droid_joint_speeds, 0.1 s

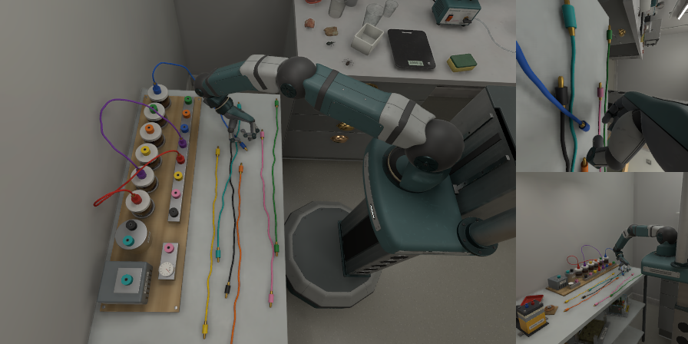R joints 31 83 49 98 118, 475 -220 37, -10 68 -73, -96 -25 -10, 15, tips 17 26 106, 17 68 108, 7 44 74. Torso joints 784. Base. Camera 477 358 994, -5 -44 -90, -100 -1 6

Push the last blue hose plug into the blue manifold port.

[-0.03, -0.25, 0.63, -0.97, -0.09, 0.84, 0.000, 0.000, 0.000, 0.000, 0.000, 0.000, 0.000, 0.000, 0.000, 0.000, 0.000, 0.000, 0.00]
